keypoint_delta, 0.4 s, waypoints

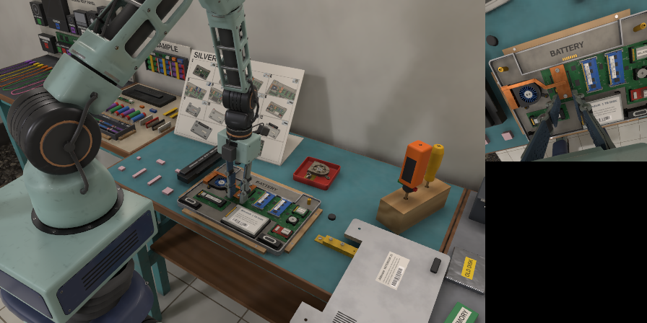R -24 671 832, -4 100 -3, 80 2 -59, 29. Base. Camera 709, -1 56 83, 100 2 0

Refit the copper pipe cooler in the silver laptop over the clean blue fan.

R501501501489500505507500491 B500500500
